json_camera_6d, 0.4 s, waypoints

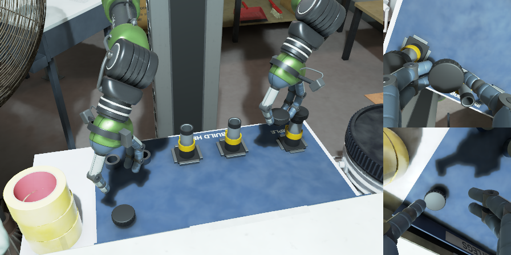R -149 97 770, 0 78 63, 58 -51 63, 59, tips 0 -38 146, 12 37 147, -12 37 147. L 201 -30 870, -1 78 62, -79 37 -48, 40, tips 0 29 145, 12 -28 147, -12 -28 146. Base. Camera 663, 0 -78 -63
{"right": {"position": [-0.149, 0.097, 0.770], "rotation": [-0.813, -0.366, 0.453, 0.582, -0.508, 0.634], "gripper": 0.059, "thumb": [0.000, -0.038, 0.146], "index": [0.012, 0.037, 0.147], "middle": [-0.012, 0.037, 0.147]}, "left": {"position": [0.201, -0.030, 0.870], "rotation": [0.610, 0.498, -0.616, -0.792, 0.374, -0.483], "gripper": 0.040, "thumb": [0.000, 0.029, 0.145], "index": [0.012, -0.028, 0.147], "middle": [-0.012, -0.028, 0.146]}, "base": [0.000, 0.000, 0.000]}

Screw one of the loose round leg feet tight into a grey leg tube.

{"right": {"position": [-0.140, 0.144, 0.755], "rotation": [-0.766, -0.404, 0.500, 0.643, -0.479, 0.598], "gripper": 0.059, "thumb": [0.000, -0.039, 0.146], "index": [0.012, 0.038, 0.147], "middle": [-0.012, 0.038, 0.147]}, "left": {"position": [0.295, -0.102, 0.890], "rotation": [0.920, 0.249, -0.304, -0.393, 0.578, -0.716], "gripper": 0.025, "thumb": [0.000, 0.018, 0.142], "index": [0.012, -0.020, 0.145], "middle": [-0.012, -0.020, 0.145]}, "base": [0.000, 0.000, 0.000]}
